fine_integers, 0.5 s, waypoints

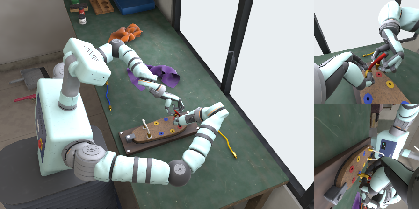R 549 -89 81, 1 74 -67, -100 1 0, 3, tips 14 26 91, 16 46 92, 5 38 53. L 549 -63 78, -9 -70 -71, -99 13 0, 4, tips 16 -26 92, 15 -47 92, 6 -38 53. Base. Camera 149 -820 1084, 25 62 -74, 93 -38 0
54941,-8889,8134,-17183,17346,7607,324,1362,2603,9108,1564,4586,9209,507,3787,5287,54912,-6266,7846,16363,-18582,6708,360,1590,-2627,9166,1542,-4728,9154,564,-3766,5327,0,0,0

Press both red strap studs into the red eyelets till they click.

54989,-9223,7598,-16304,16457,8569,0,1580,3975,8491,1805,3400,8472,505,3784,5295,54952,-5990,7321,15334,-17417,7784,0,1796,-4051,8465,1816,-3550,8378,564,-3766,5227,-7,16,1
